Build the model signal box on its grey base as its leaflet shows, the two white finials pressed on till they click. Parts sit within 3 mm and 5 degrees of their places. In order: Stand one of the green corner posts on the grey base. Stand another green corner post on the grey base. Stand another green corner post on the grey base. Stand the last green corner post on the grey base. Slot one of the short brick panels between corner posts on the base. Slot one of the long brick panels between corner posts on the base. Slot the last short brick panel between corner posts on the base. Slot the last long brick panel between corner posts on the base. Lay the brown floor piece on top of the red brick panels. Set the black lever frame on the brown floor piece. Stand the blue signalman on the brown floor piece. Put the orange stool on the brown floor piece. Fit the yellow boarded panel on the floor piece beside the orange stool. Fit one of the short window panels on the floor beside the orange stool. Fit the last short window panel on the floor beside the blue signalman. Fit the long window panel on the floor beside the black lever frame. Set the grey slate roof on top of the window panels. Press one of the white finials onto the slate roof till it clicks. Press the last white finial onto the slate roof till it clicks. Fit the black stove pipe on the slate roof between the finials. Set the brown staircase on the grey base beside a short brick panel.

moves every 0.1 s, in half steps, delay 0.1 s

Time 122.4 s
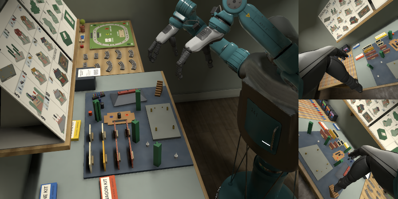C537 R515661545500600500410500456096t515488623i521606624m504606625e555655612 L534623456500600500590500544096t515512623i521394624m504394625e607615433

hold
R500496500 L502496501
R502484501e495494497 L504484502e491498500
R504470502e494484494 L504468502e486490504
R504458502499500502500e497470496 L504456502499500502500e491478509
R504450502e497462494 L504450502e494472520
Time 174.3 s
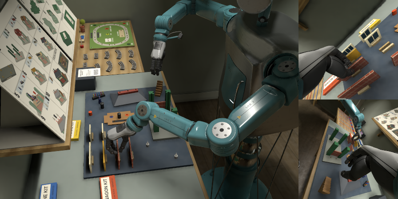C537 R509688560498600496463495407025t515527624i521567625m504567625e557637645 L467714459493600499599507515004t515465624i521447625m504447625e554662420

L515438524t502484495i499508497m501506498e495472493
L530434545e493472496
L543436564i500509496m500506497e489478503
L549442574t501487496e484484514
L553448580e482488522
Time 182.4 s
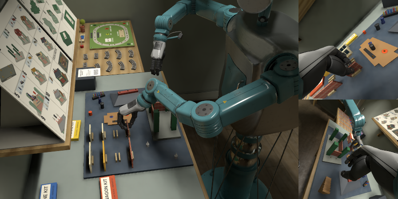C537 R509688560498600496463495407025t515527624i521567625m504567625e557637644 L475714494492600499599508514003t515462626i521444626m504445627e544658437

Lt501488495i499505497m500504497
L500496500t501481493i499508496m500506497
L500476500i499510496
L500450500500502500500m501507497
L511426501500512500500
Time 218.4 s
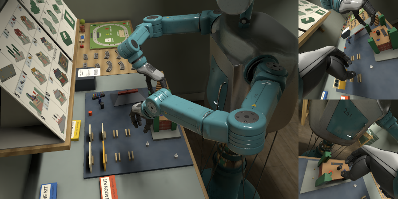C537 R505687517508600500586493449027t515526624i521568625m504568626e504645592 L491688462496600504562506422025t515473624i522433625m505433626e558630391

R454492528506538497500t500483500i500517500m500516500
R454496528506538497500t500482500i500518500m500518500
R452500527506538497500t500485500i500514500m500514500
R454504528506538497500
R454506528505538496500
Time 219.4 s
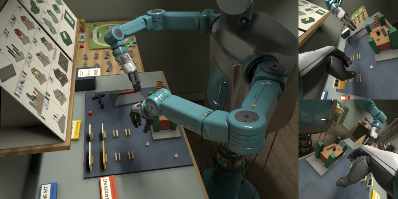C537 R480687532518598501532495405078t515500624i521593626m504593626e508643606 L491688462496600504562506422025t515473624i522433625m505433626e558630391

R455514530504540493500
R453514529503540495500
R453516529501538494500
R454518528501538494500
R454518528501538494500
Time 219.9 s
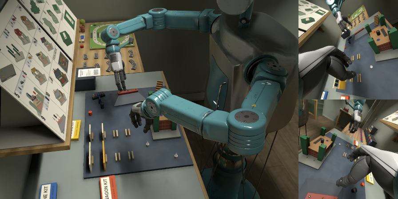C537 R468690540523597496496497400078t515500624i521593626m504593626e510644610 L491688462496600504562506422025t515473624i522433625m505433626e558630391

R455518530501538494500
R455520530499538493500
R455522530498538495500e502504505
R454522528498538495500e503504504
R454522528498538495500e503504504
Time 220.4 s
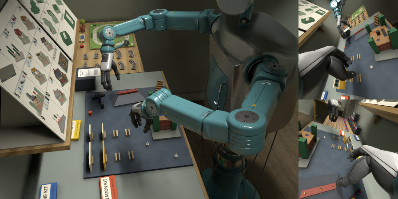C537 R456695547527595487462498408078t515500624i521593626m504593626e511646612 L491688462496600504562506422025t515473624i522433625m505433626e558630391

R456526529498538495500
R455526530497538494500
R455528530497538494500
R456532529497538494500
R457536529496538495500
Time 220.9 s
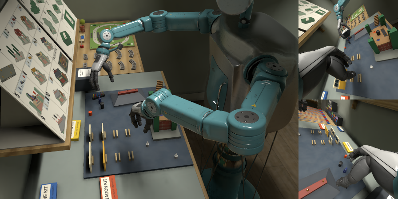C537 R444702554526593475432499427078t515500624i521593626m504593626e512648612 L491688462496600504562506422025t515473624i522433625m505433626e558630391

R458540528496536495500
R468542522497528496500
R479540514498518499500
R490526506500510500500
hold
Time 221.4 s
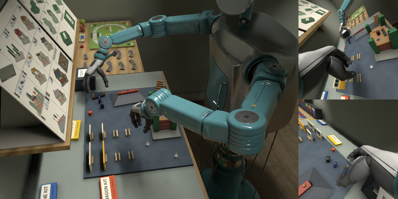C537 R435712560522591466415501448078t515500624i521593626m504593626e511654608 L491688462496600504562506422025t515473624i522433625m505433626e558630391

hold
R500500500
hold
Rm500499499
Rt500497500i498504500m500487497
Rt500493500i496508500m500464482
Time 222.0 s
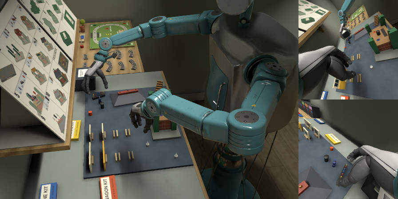C537 R434713560521591465414501450078t515499624i521594626m504590625e511654608 L491688462496600504562506422025t515473624i522433625m505433626e558630391

Rt500490499i495510499m501456463
Rt501491498i496508498m502465458
Rt500494499m502484470
hold
Rt500499500m500498493
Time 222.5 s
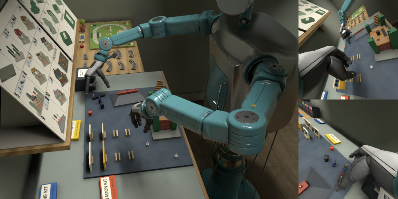C537 R434713560521591465414501450072t515487623i516606624m506544580e511654608 L491688462496600504562506422025t515473624i522433625m505433626e558630391

Rm500500495
Rt500505502i499495502
R500502500t500511502i499489502
R500504500t500511501i500489501
Rt500505500i500494500
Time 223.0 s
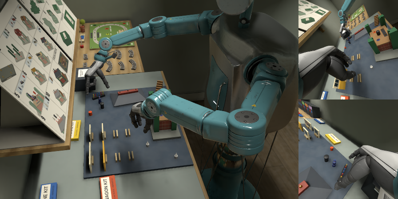C537 R434714560521591465414501450061t515495625i515598626m506544575e511654608 L491688462496600504562506422025t515473624i522433625m505433626e558630391

R500508500t500503500i500498500
R501522503499500502500t500502500i500497500
R501534503t500508501i500491501m500500498
R500536500t500502500i500498500m500500499
R500530500t500506500i500495500m500500498
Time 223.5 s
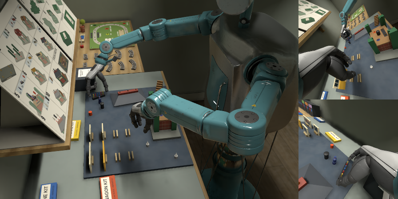C537 R434720561520591465414500449048t515503625i515588626m506544573e511658606 L491688462496600504562506422025t515473624i522433625m505433626e558630391

R500518500t500501499i500498499m500500501
R500508500t500502500
Rt500503500i500496500
Rt500504500i500494500
hold
Rt500502500i500497500
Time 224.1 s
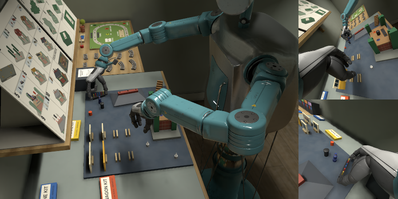C537 R434722561520591465414500449043t515506624i515584625m506544574e511659605 L491688462496600504562506422025t515473624i522433625m505433626e558630391

Rt500508500i501491500m500500498
Rt500515499i501485499m500500497
Rt500516500i501485499
Rt501518499i501484498m500500497
Ri501483498m500500497
R500486500m500500497
R503462499500498500500m500500497e500472521
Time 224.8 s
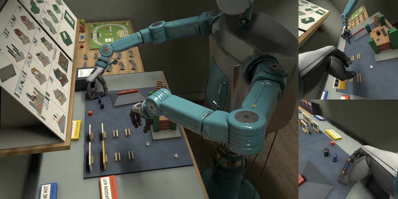C537 R434722561520591465414500450041t515507625i515583625m506544570e511659605 L491688462496600504562506422025t515473624i522433625m505433626e558630391

R515438492500494500500
R534420479500486500500m500500497
R555418468500476500500
R570426458500470500500m500500497
R580440452499466497500
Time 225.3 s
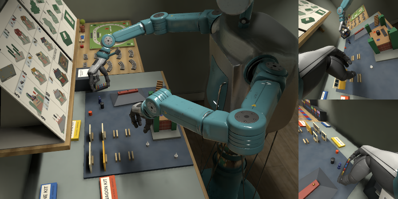C537 R441706557523592467419500441041t515507625i515583625m506544566e513650614 L491688462496600505562506422025t515473624i522433625m505433626e558630391

R585452450499464497500e509476521
R589460447498462499500m500501498e509476518
R592466447498462499500e505484512
R592470445501460498500
R592474445501460498500
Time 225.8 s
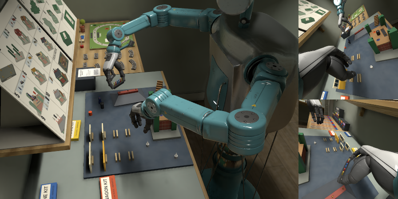C537 R464693544532592476442500419041t515507625i515583625m506545563e516644620 L491688462497600504562506422025t515473624i522433625m505433626e558630391

R592480445498460499500
R592484445498462499500
R591488444499462497500
R591492444501462498500e480496469
R592496445500460500500e479496466
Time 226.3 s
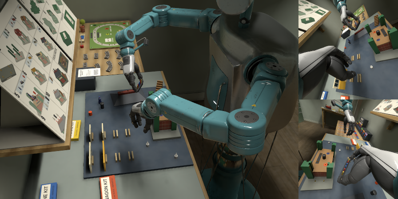C537 R489688530539592489474500403041t515507625i515583625m506545563e514643618 L491688462496600504562506422025t515473624i522433625m505433626e558630391

R592498445500460500500
R589508447499464497500
R584518452499466497500
R564534464500474500500
R535550480500486500500
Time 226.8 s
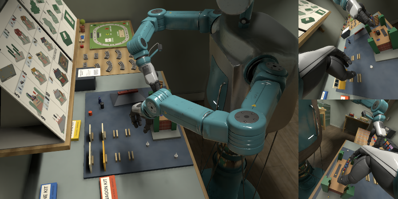C537 R512689516541591503508500400041t515507625i515583625m506545563e509645607 L491688462496600504562506422025t515473624i522433625m505433626e558630391

R511556492e499524488
R501550498
R500534500
R500516500t500517499
hold
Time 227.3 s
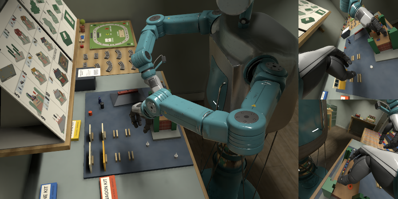C537 R517701514541591506514500401041t515507625i515583625m506545563e508651603 L491688462496600504562506422025t515473624i522433625m505433626e558630391

hold
R500500500
R500500500500498500500
hold
R500500500500500500500
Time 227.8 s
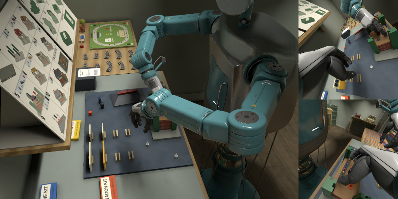C537 R517702514540591506515500401041t515507625i515583625m506545563e508651603 L491688462496600504562506422025t515473624i522433625m505433626e558630391

hold
R501502498
R500504496499498502500
R500506496
R501508498
R500512500
R499512502
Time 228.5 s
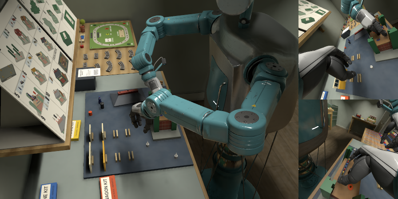C537 R517703513540592506516500401041t515507625i515583625m506545563e508652602 L491688462496600504562506422025t515473624i522433625m505433626e558630391

hold
R500502500
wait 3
Rt500508500i501492500
R500498500t499500500i500499500
Rt500499500i500501500
Rt500498500i500501500
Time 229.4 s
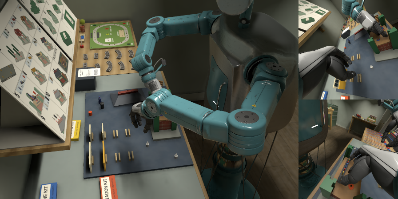C537 R517705513540592506516500401043t515506625i515583625m506545563e508652602 L491688462496600504562506422025t515473624i522433625m505433626e558630391

Rt500498500i500502500
Rt500498500i500503500
Rt500496500i500507500m500499504
R500498500t500497500i500505500m500499506
R500482500t500499500
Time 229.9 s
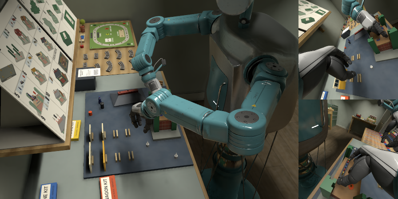C537 R517704513540592506516500401049t515502625i515589625m506544564e508652602 L491688462496600504562506422025t515473624i522433625m505433626e558630391

R500462500t500501500m500500506
R500442500m500500506
R497432501t500501500i500497500m500500505e495462504
R485436503499506502500t500507500i500492500m500500503e497462510
R466450505498516504500t500511500i500488500e502468517
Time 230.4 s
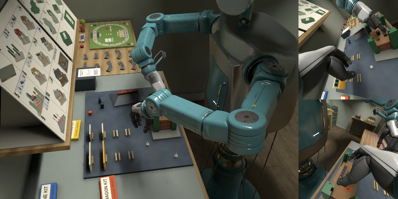C537 R517692513539592506515500401049t515503625i515589625m506544573e507645604 L491688462496600505562506422025t515473624i522433625m505433626e558630391

R443470510499526506500t500511500i500488500
R425486514499532511500t500510500i500488500
R417500515499536511500t500509500i500489500
R416506514501538512500t500509500i500494500
R416510514502538513500t500505500i500498500
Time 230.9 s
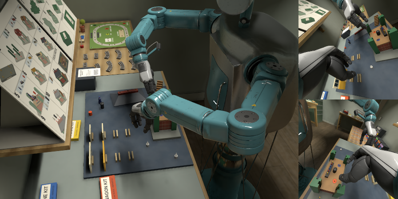C537 R501686515533594496492499400027t515516625i515573625m506544574e509642609 L491688462496600504562506422025t515473624i522433625m505433626e558630391

R417514512502538513500t501503499i501494499e503488508
R417518512502536513500t500501500i500498500e502488505
R416520514502536513500t500502500i500498500
R416520514504538514500t501508499i501494499m500500498
R417524512505538512500t500501500i500499500m500500501
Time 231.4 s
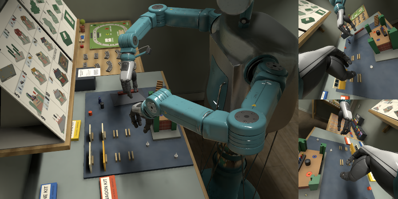C537 R478690519521597489459498409019t515522624i515568625m506544574e510640610 L491688462496600504562506422025t515473624i522433625m505433626e558630391

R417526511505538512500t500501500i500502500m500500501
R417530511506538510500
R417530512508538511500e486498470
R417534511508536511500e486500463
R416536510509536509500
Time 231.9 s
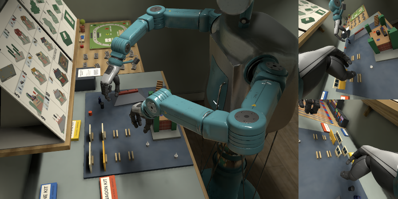C537 R456698522508599490431498428016t515525624i516569625m506544575e507640605 L491688462496600504562506422025t515473624i522433625m505433626e558630391

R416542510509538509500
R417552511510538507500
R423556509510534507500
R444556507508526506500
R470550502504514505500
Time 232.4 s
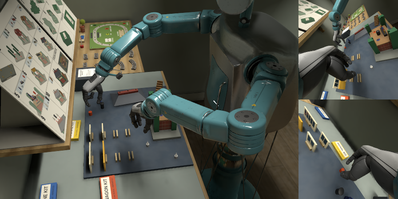C537 R433709525499600497411497454017t515525624i515569625m506544575e504645590 L491688462496600504562506422025t515473624i522433625m505433626e558630391

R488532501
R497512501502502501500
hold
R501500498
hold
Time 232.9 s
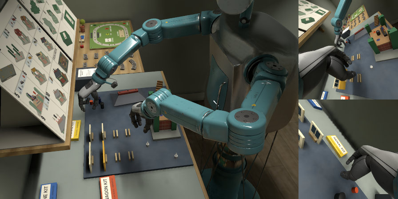C537 R429716526497600499408497460017t515525624i515569625m506544575e503649585 L491688462496600504562506422025t515473624i522433625m505433626e558630391

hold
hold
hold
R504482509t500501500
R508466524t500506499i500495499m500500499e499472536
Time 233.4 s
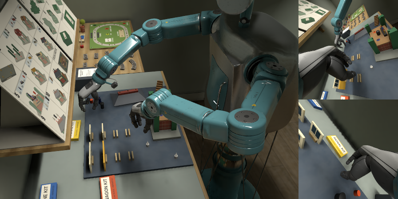C537 R429716526497600499408497460017t515525624i515569625m506544575e503649585 L491688462496600504562506422025t515473624i522433625m505433626e558630391

R516458551t500502500i500499500m500500499
R528462571498500499500t500503499i500497499
R533474583t501508498i501493498m500500498
R531492582t500501500i500499500m500500501
R521512559t500505499i500496499m500500499
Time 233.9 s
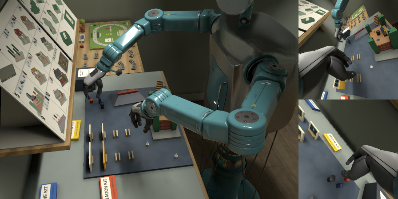C537 R434707540496600499408496460010t516530623i516565624m506544573e507642602 L491688462496600505562506422025t515473624i522433625m505433626e558630391

R511526531t500508498i501492498m500500497
R505522512t499495501i499503501m500500501
hold
Rm500500502
Rt500496501m500500501
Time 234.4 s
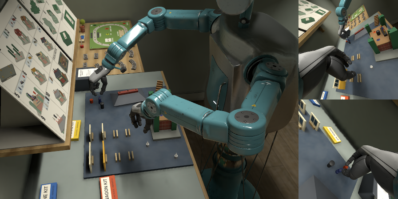C537 R438711548497600498408496460010t515529624i515565625m506543574e510644610 L491688462496600505562506422025t515473624i522433625m505433626e558630391

hold
R500510500
R500526500
R500538500e497512489
R500538500
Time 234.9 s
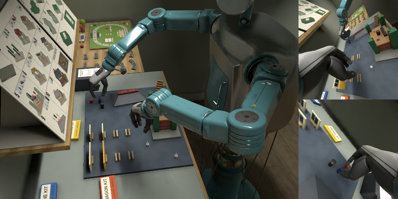C537 R438715548497600498408497460013t515527624i515566625m506543574e510646609 L491688462496600504562506422025t515473624i522433625m505433626e558630391

R500528500t500507500i500496500
R500518500
R500508500i500496500
Rt500505500i500495500
Rt500505500
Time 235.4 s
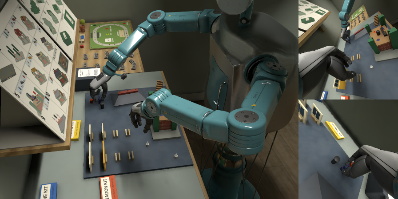C537 R438720548497600498408496460004t515534625i515562625m506543574e510648608 L491688462496600504562506422025t515473624i522433625m505433626e558630391

R500500500i500495500
Rt500505500i501495500
Rt500503499i500497499
Rt501507497i501493497m500500498
Rt501510496i501491496m500500497
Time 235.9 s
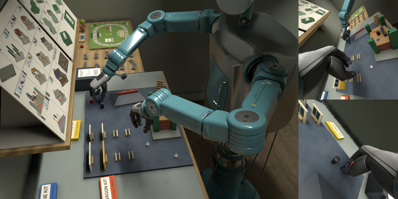C537 R438720548497600498408496460000t515536625i516559625m506543574e510648608 L491688462496600504562506422025t515473624i522433625m505433626e558630391

hold
Rt501510497i501491497m500500497
Rm500500497
Rt501510497m500500497
R500488500t501508498i501493498m500500497
R500464500t501506499i501495499m500500497
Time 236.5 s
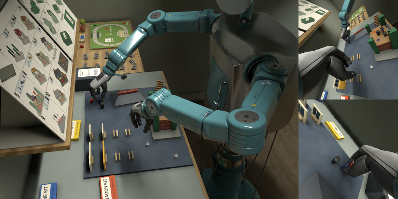C537 R438719548497600499408496460000t515537624i516558625m507544569e510647608 L491688462496600504562506422025t515473624i522433625m505433626e558630391

R507444495500504500500m500500497
R525438484500510500500m500500497
R547444471501520498500m500501498
R570452458501528498500e497476501
R581460450500534500500t501507498i501493498e492482489
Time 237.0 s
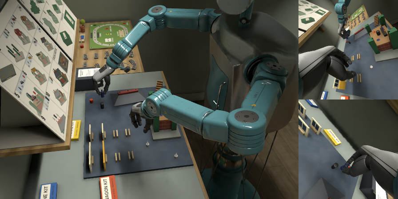C537 R445706544497600499405497470000t515537625i516559626m507544565e510642611 L491688462496600504562506422025t515473624i522433625m505433626e558630391

R587466446500536500500t501509497i501491497m500500499e486486475
R588470445500536500500t501510497i501490497
R588474445500536500500t501511496i502489496m500500498
R588476445501538498500t501512496i502488496
R591476444501538498500t501513495i502487495
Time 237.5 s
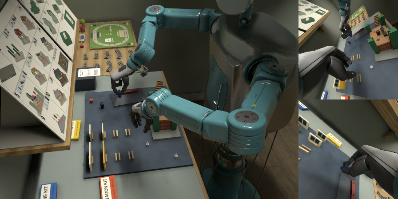C537 R470697529496600500400496506000t515538624i516558625m507545563e505639600 L491688462496600504562506422025t515473624i522433625m505433626e558630391

R591478444501536498500e479498407
R592480442501536498500e483486400
R592480442501538498500i502488496e488466390
R591482444501538498500e497452381
R588486445501536498500e507452384
